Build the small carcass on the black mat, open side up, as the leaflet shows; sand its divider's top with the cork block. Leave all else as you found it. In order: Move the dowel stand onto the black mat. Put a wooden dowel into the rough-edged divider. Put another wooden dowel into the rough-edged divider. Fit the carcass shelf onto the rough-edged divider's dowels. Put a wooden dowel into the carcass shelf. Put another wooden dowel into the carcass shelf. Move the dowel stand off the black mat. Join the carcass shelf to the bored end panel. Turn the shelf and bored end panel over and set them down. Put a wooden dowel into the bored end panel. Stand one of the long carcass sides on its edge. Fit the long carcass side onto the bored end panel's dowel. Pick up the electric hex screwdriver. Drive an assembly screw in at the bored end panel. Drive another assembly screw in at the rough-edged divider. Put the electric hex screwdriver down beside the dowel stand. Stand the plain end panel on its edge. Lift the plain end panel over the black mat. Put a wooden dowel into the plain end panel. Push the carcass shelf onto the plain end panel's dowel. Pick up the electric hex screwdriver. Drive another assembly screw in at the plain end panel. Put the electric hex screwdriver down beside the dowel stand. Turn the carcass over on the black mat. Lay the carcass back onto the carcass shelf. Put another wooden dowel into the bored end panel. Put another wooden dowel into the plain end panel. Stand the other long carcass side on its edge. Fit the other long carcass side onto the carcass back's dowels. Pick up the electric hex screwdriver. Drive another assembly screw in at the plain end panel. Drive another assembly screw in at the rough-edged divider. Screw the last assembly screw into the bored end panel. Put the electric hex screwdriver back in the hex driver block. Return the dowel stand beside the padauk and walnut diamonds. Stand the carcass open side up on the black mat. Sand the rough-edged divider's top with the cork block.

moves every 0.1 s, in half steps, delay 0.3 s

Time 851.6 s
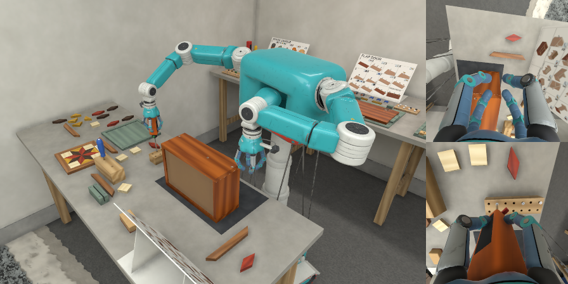C531 R415689603500600500600500494035t500477622i524500622m500525623r476500623e460605651 L528652463500600500508500400029t500522623i521500623m500479623r479500623e589604424

R502492501i456501462r545501462
R502484501i456501462r545501462
R502472501i456501461r545501461
R502464501i456501461r545501461
R502456501i456501461r545501461e503478505
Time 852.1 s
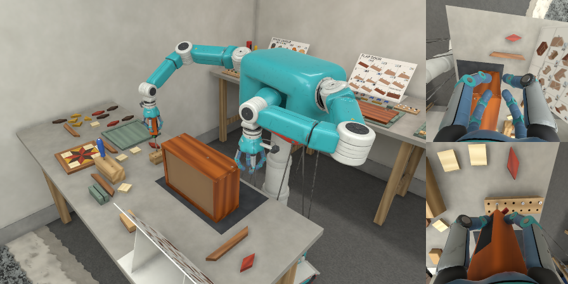C531 R415689603500600500600500494035t500477622i524500622m500525623r476500623e460605651 L527652463500600500508500400029t500522623i521500623m500479623r479500623e589604424

R502450501i456502461r545502461e503476505
R502450501i456502461r545502461e503478505
R502456501i456502461r545502461e505478505
R502472501i456502461r545502461
Ri456502461r545502461
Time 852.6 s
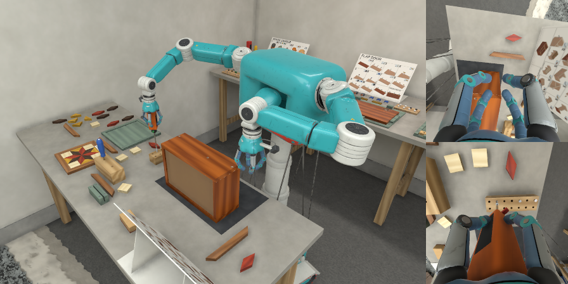C531 R415679603500600500600500495035t500477622i524500622m500525623r476500623e461599653 L527652463500600500508500400029t500522623i521500623m500479623r479500623e589603424

Ri456502461r545502461
Ri456502461r545502461
R504500501i456502461r545502461
R514526508i456502461r545502461
R525548515i456502461r545502461
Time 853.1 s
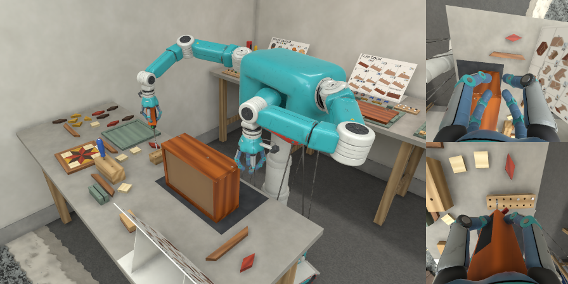C531 R415675603500600500600500494035t500477622i524500622m500525623r476500623e462597654 L527652463500600500508500400029t500522623i521500623m500479623r479500623e589604424

R519534513i456502461m499454460r545502461
R514522510
hold
hold
hold
